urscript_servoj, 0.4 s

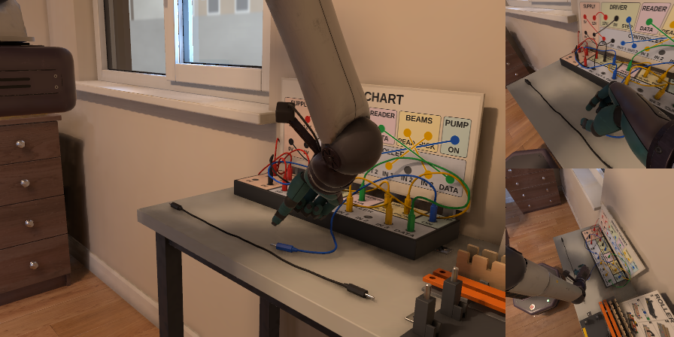R joints 52 73 9 84 -131 -55 81, 442 -167 58, -23 56 -80, 92 39 1, 7, tips 15 31 125, 16 63 126, 6 44 75, -10 40 67, -22 39 60. Torso joints 778. Base. Camera -98 -701 332, 64 73 -25, 75 -66 1
servoj([0.9163, 1.2817, 0.1595, 1.4696, -2.2893, -0.9656, 1.4141])
rq_move(236)
set_thumb([0.015, 0.031, 0.125])
set_index([0.016, 0.063, 0.126])
set_middle([0.006, 0.044, 0.075])
set_ring([-0.010, 0.040, 0.067])
set_little([-0.022, 0.039, 0.060])
set_torso([0.778])
set_base([0.000, 0.000, 0.0000])

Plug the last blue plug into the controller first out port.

servoj([0.9298, 1.3918, 0.1208, 1.3269, -2.2894, -1.0457, 1.4529])
set_base([0.000, 0.000, -0.0001])
